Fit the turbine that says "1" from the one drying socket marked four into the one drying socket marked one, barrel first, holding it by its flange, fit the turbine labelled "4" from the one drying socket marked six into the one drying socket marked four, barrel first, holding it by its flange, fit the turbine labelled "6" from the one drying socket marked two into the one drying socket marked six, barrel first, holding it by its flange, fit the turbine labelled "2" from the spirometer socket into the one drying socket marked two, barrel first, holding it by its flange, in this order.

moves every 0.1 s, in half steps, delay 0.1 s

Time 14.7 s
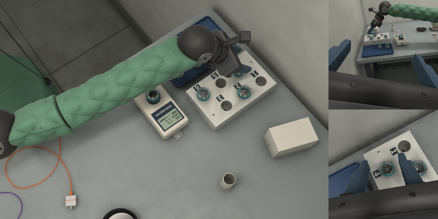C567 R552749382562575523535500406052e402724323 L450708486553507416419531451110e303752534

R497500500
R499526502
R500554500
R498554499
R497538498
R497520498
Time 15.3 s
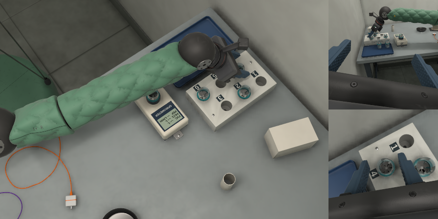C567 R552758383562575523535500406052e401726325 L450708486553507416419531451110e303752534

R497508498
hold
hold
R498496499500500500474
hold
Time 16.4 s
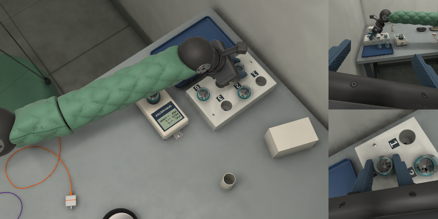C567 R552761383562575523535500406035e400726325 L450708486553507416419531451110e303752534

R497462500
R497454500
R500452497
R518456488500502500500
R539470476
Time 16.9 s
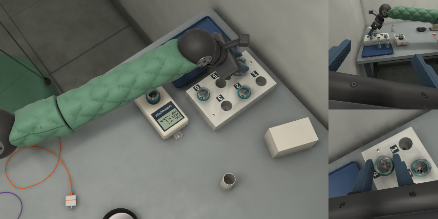C567 R552752383562575523535500406035e402724323 L450708486553507416419531451110e303752534

R554488470500502500500
R562500466500504500500
R547512472500504500500
R526516484498504499500e522490528
R509510491
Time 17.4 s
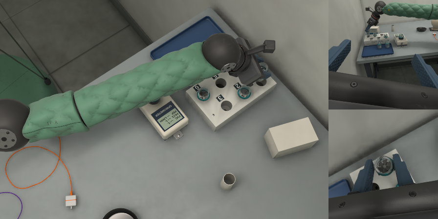C567 R566750376562576521532500405035e411717326 L450708486553507416419531451110e303752534

hold
hold
hold
hold
hold
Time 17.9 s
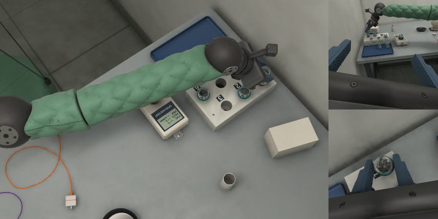C567 R567752375563575520531499405035e412717328 L450708486553507416419531451110e303752534

R498500499502500501500
R498504499503500502500
R498506499
R498508499
hold
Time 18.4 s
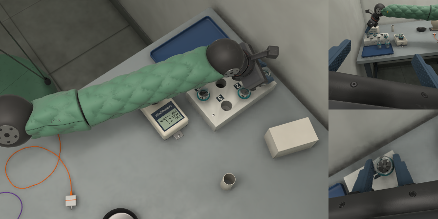C567 R568754375562576521531501405035e412717328 L450708486553507416419531451110e303752534

hold
R498498499
hold
hold
R496498499
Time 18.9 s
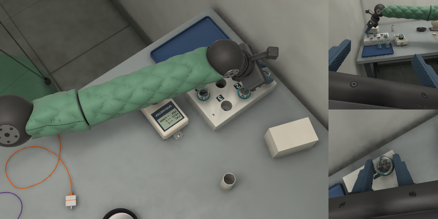C567 R568754375562576521531501405035e412717329 L450708486553507416419531451110e303752534

hold
R498498499
R498498499
hold
hold
R498504499
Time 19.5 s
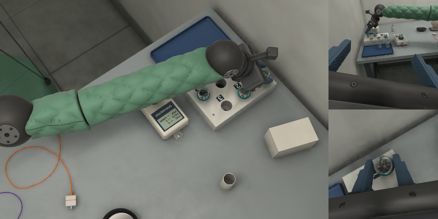C567 R568755375562576521531501405035e412717329 L450708486553507416419531451110e303752534

R498514499
R498522499
R497524500
R497518500
R498512499
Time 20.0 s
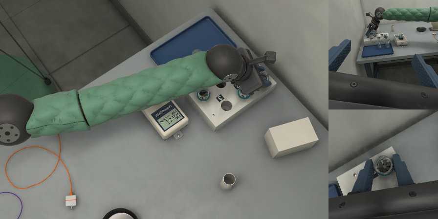C567 R568760375562576521531501405035e412718330 L450708486553507416419531451110e303752534

R498504499
R497500500500500500517
hold
hold
hold
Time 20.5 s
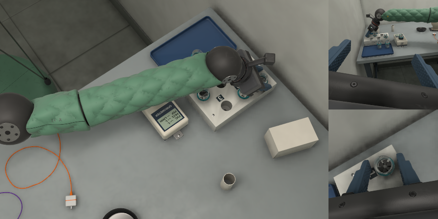C567 R568762375562576521531501405052e411718330 L450708486553507416419531451110e303752534

R497494498
R497486498
R498476499
R498466499
R495460496
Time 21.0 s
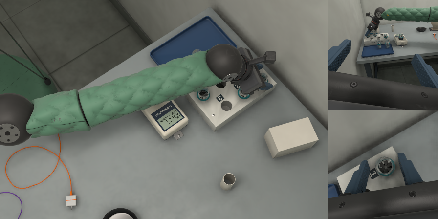C567 R568759375562576521531501405052e412718330 L450708486553507416419531451110e303752534

R485456494
R470454491500502500500
R446464486e469516475
R427472482500502500500e453526466
R415484478
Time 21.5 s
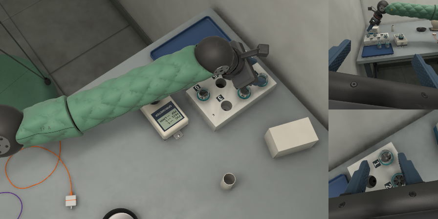C567 R559749373562576520530501405052e407719323 L450708486553507416419531451110e303752533

R409492476499502502500
R409500476499502502500
R412506479
R422512481500502500500
R436518483
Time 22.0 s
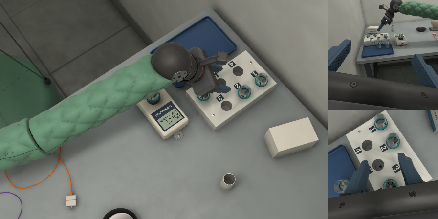C567 R535748367562576518528500404052e389726309 L450708486553507416419531451110e303752534

R457520488499502502500
R475520494
R488512499
hold
hold
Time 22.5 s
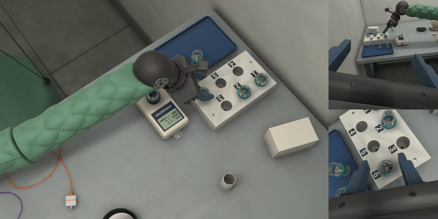C567 R527753364562577517527499404052e379729305 L450708486553507416419531451110e303752534

R497496500
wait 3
R498498503
hold
hold
R498496499
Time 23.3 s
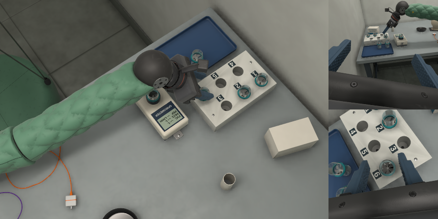C567 R527753365562577517527499404052e379729305 L450708486553507416419531451110e303752534

hold
R498508499
R498526499
R498536499e497514518
R498534499e497512518
R497524500
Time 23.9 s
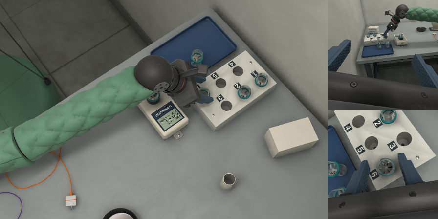C567 R527759365562577517527500404052e378731306 L450708486553507416419531451110e303752534

R497510500
R497502500
hold
R498498499500500500474
hold
hold
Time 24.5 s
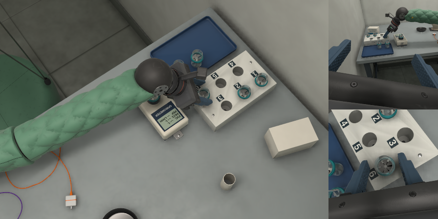C567 R527762365562577517527499404052e377732307 L450708486553507416419531451110e303752534

hold
hold
hold
R499494502
R499486502
R497476500
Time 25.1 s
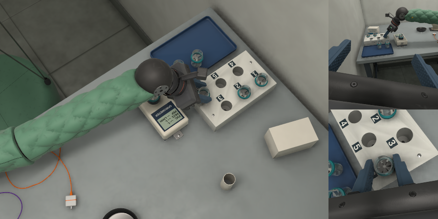C567 R527761364562577517527499404035e377732307 L450708486553507416419531451110e303752534

R497466500
R497458500
R499452502
R510456510
R531466522503498500500
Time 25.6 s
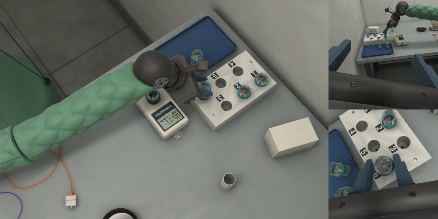C567 R528752365562577517527499404035e379730306 L450708486553507416419531451110e303752534

R555478540500496500500
R572490554500494500500
R579496562500494500500
R570504553500494500500
R554508541500494497500
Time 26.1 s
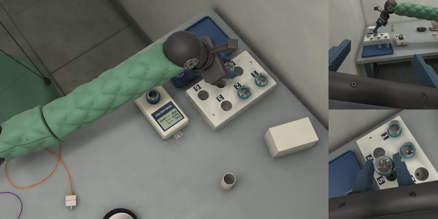C567 R545749378560577520531500405035e395726317 L450708486553507416419531451110e304752534

R533514526500496497500
R516512512500496500500
R505504504500498500500
hold
R496498499
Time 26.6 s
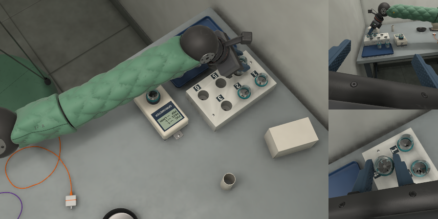C567 R552752383560577522534500406035e403723324 L450708486553507416419531451110e303752534

hold
R498498499
R498500499503500500500
R497500498
R497502498502500501500
R498502499
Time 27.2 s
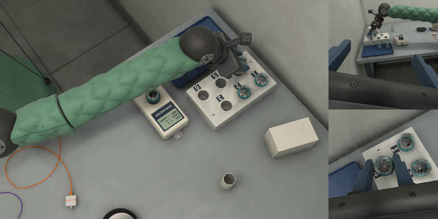C567 R552753383560577523534501406035e402723324 L450708486553507416419531451110e303752534

R498506499
R498506499
hold
hold
R498500499
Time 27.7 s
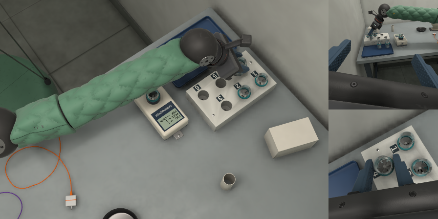C567 R552754383560577523534501406035e402724324 L450708486553507416419531451110e303752534

R498496499
R496496499501500498500
R496498499
hold
hold
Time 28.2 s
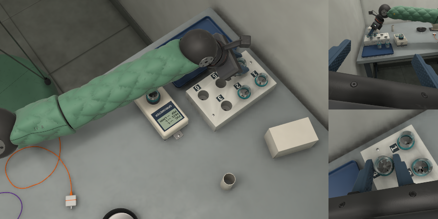C567 R552755383560576523534501406035e402724324 L450708486553507416419531451110e303752534

hold
R498506499
R497516500
R497522500
R497524500
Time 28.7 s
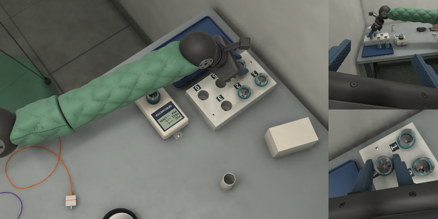C567 R552757383560576523534501406035e402724324 L450708486553507416419531451110e303752534

R498520499
R497514500
R497506500e504502515
R497502500500500500517e505502514
hold
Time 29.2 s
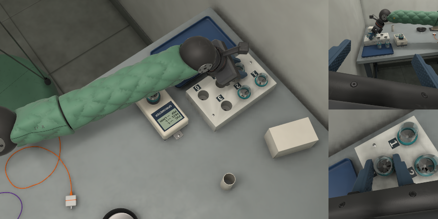C567 R552762383560576523534501406035e401726326 L450708486553507416419531451110e303751534

hold
hold
R500494497
R500486497
R498476499
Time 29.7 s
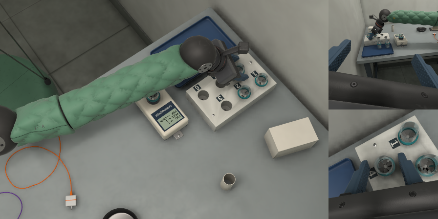C567 R552762383560577523534501406052e401726326 L450708486553507416419531451110e303752534

R497466498
R498458496
R501452481500502500500
R504454461500506500500
R507468439500506500500
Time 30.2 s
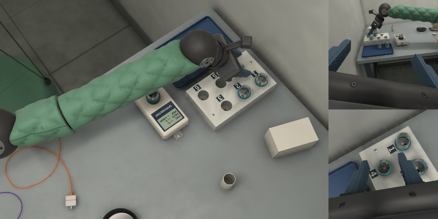C567 R553752380560577522533501406052e402724323 L450708486553507416419531451110e303752534

R509488425498506499500
R507510439498506499500
R505518462498506499500
R500512483
R497502493
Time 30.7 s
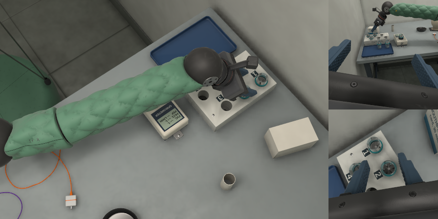C567 R555752366562576518528500404052e401721317 L450708486553507416419531451110e303752534

hold
hold
R498518499
R498538499e504510522
R498540499
R498528499
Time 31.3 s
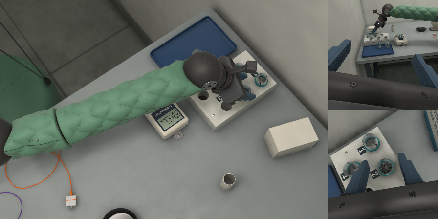C567 R555757365562577518528500404052e400723319 L450708486553507416419531451110e303752534

R497514500
R497506500
hold
hold
R498496499500500500474
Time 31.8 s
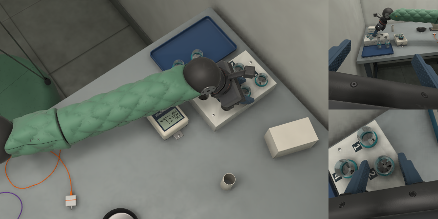C567 R555762366562576518528500404052e400724320 L450708486553507416419531451110e303752534

hold
hold
hold
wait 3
R497490500
R497482500
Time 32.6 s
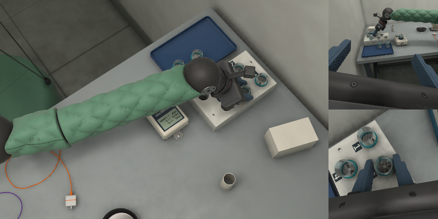C567 R555762366562577518528500404035e400724320 L450708486553507416419531451110e303752534

R498472499
R498460499
R497454500
R494454501
R474462499
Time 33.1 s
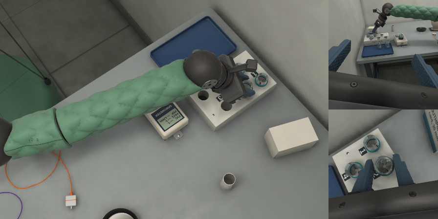C567 R555753366562576517528499404035e401722318 L450708486553507416419531451110e303752534

R448474497
R425486495502502501500
R409494496e438528470
R412502496500500500500e438528473
R422510498
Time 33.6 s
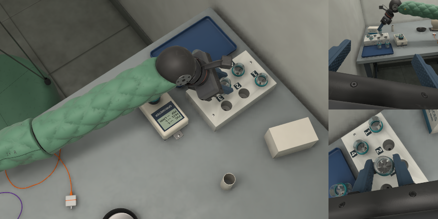C567 R537748365562577517527500404035e390726310 L450708486553507416419531451110e303752534

R447516499
R468518499
R486510499
hold
hold
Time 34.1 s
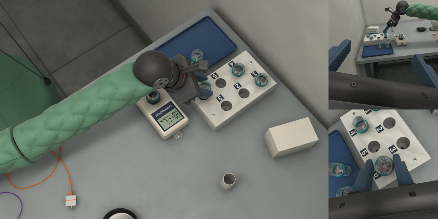C567 R527752365562577517527500404035e379730305 L450708486553507416419531451110e304752534

R498498499
R498500499499500502500
R497502500
R497504500
R498506499
R498506499
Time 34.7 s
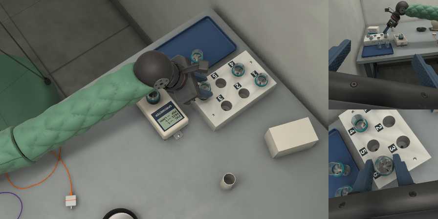C567 R527753364561577517527500404035e379730305 L450708486553507416419531451110e303752534

R497504500
hold
hold
hold
R497506500
R497516500
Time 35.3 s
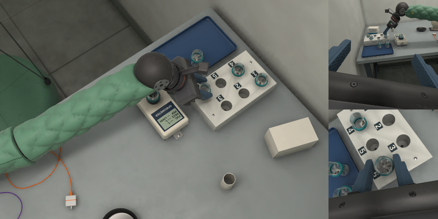C567 R527755364561577517527499404035e379730306 L450708486553507416419531451110e303752534

R498522499
R498524499
R497520500
R497512500
R497506500
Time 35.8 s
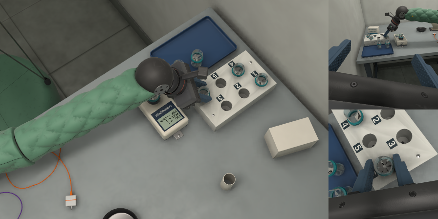C567 R527761364561577517527500404035e378731307 L450708486553507416419531451110e303752534

R497502500500500500517
hold
hold
R500496500
hold
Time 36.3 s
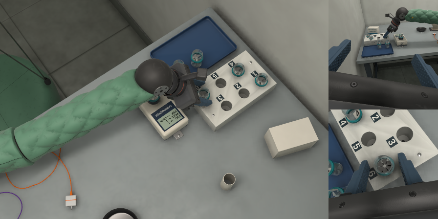C567 R527762364561577517527500404052e377732307 L450708486553507416419531451110e303752534

R498486499
R497476500
R498466499
R496460499
R488450499
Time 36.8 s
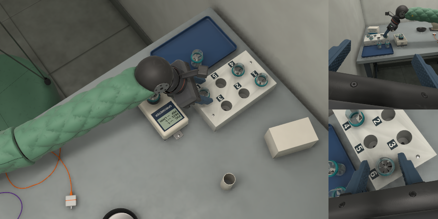C567 R527758364561577517527500404052e378731306 L450708486553507416419531451110e303752534

R474448499
R447448499500502500500
R421458497
R406474494
R401488493e432510471
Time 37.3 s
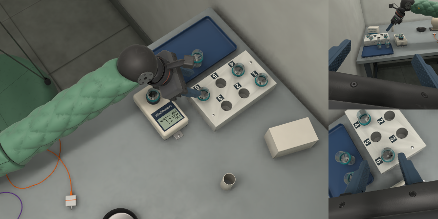C567 R519747364561577516526499403052e372730299 L450708486553507416419531451110e303752534

R410502495e435510478
R424512497502502501500
R447520499
R467522498
R486512499
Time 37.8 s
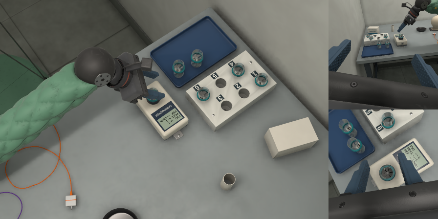C567 R496746362561577516525500403052e355732292 L450708486553507416419531451110e304752534

hold
hold
hold
R497516500
R497534500
R499536502
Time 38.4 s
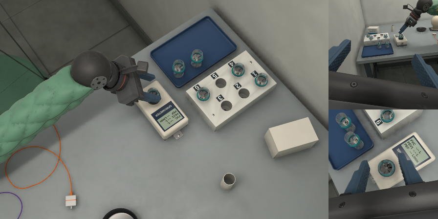C567 R493750362561578516525500403052e352732292 L450708486553507416419531451110e304752534

R499530502
R497518500
R497506500
R497500500
hold
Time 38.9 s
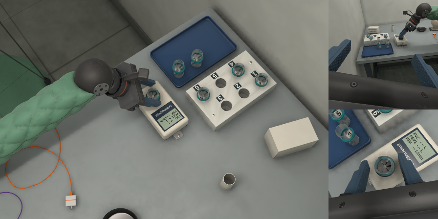C567 R493757362561578516525500403052e351734293 L450708486553507416419531451110e304752534

R499496502499500502474
hold
hold
R497498500
hold
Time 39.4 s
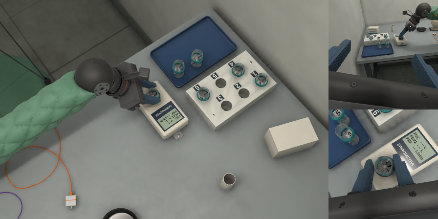C567 R493757362561578516525500403035e351734293 L450708486553507416419531451110e304752534

R497492500
R497484500
R497470500
R497460500
R497456500
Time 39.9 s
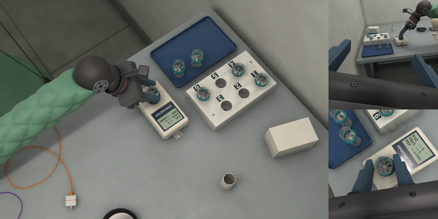C567 R493753362561578516525500403035e352733293 L450708486553507416419531451110e304752534

R500452500
R509444501
R520438502
R546434504
R574434504
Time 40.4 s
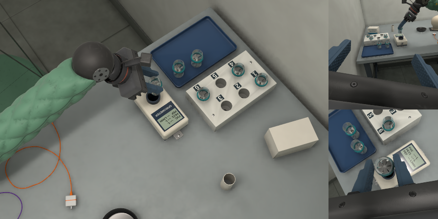C567 R496739362561578516525500403035e358730291 L450708485553507416419531451110e304752534

R595448505
R603466508501498498500
R607482505
R605494504
R605508504498500499500
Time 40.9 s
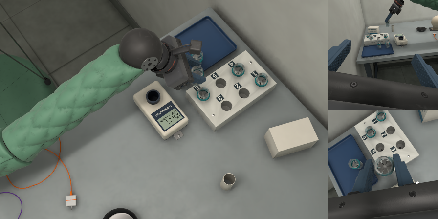C567 R524730364560578517526500403035e381725299 L450708486553507416419531451110e304752534

R603522505e575484557
R595540505e566488560
R585554505e558488556
R565564502500498497500e539494548
R543566502
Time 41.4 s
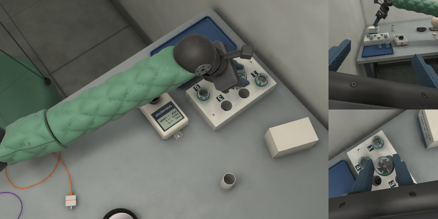C567 R551741365560578517527500404035e399720313 L450708486553507416419531451110e303752534

R517556500
R504540498500500500500
R498520499
hold
hold
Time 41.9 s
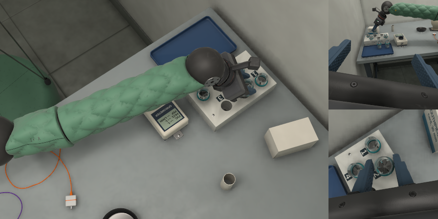C567 R555752366560578517527500404035e402721318 L450708486553507416419531451110e303751534

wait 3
R497498498
hold
hold
R498496499
hold
hold
R498498499498500503500
R498498499497500508500
